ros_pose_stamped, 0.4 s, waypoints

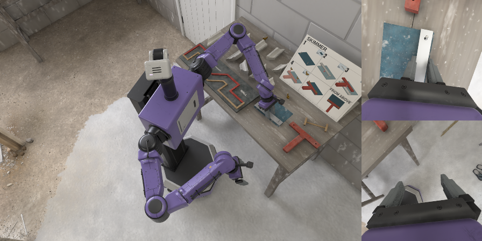R 478 -117 982, 36 25 -90, 57 -82 0, 94. L 467 312 874, 32 -12 -94, -36 -93 0, 29. Base. Camera 577 -523 2266, -35 36 -87, 86 49 -14
right_pose: {position: {x: 0.4778, y: -0.1172, z: 0.9821}, orientation: {x: -0.930, y: -0.290, z: -0.215, w: 0.065}}
right_gripper: {position: 0.0940}
left_pose: {position: {x: 0.4671, y: 0.3117, z: 0.8739}, orientation: {x: 0.968, y: -0.180, z: 0.173, w: 0.031}}
left_gripper: {position: 0.0289}
base: {forward: 0.0000, left: 0.0000, turn_left: 0.000}

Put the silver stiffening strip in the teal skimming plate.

right_pose: {position: {x: 0.4780, y: -0.1176, z: 0.9821}, orientation: {x: -0.930, y: -0.290, z: -0.215, w: 0.065}}
left_pose: {position: {x: 0.4668, y: 0.3117, z: 0.8705}, orientation: {x: 0.968, y: -0.181, z: 0.173, w: 0.031}}
left_gripper: {position: 0.0189}
base: {forward: 0.0002, left: 0.0000, turn_left: 0.001}
